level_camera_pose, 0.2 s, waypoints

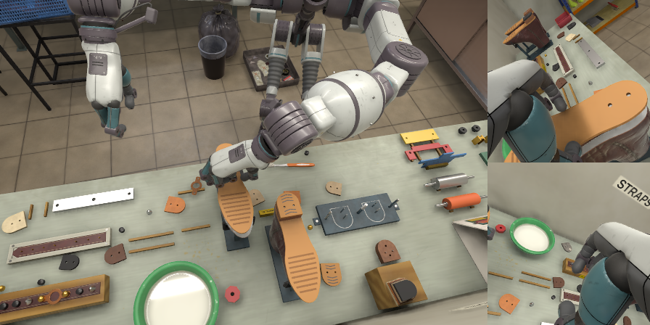R -251 533 425, 0 100 0, -7 0 -100, 30, tips 24 24 133, 24 93 135, 9 54 92. L -12 675 342, 0 100 -2, 98 1 18, 33, tips 23 -22 139, 24 -95 141, 9 -55 79. Base. Camera 909, 3 86 51, 100 -3 0
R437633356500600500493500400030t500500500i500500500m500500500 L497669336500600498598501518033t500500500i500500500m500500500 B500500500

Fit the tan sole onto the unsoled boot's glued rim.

R437633356500600500493500400029 L497670335500600498598501519018t500490498i501511497m500500501
